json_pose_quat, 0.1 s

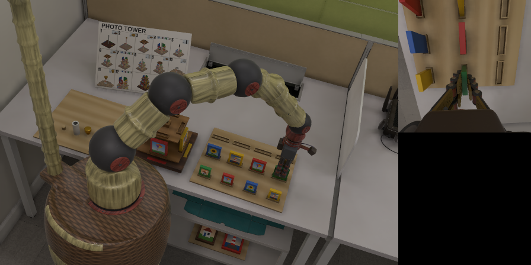R 634 -333 58, -1 0 -100, 97 26 -1, 11. Base. Camera -556 -586 1454, 60 33 -73, 56 -82 9
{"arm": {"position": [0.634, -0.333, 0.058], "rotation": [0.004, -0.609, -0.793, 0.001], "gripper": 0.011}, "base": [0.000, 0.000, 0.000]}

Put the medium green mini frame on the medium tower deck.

{"arm": {"position": [0.634, -0.334, 0.063], "gripper": 0.000}}
